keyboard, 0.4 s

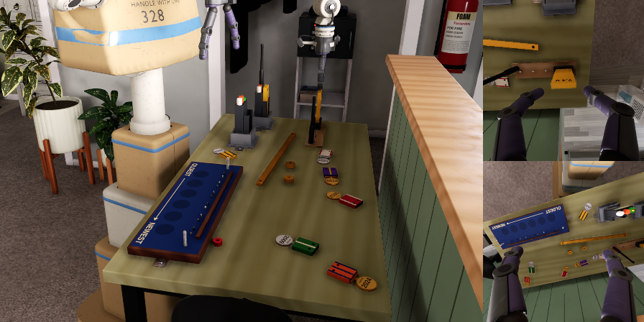R -49 200 1082, 0 100 0, 50 0 87, 126, tips 0 -74 146, 0 74 147. L 260 371 1430, 1 100 0, 21 0 98, 64, tips 0 41 146, 0 -40 146. Base. Camera 533, 0 42 91, 100 -1 0

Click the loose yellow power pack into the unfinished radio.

L> f7
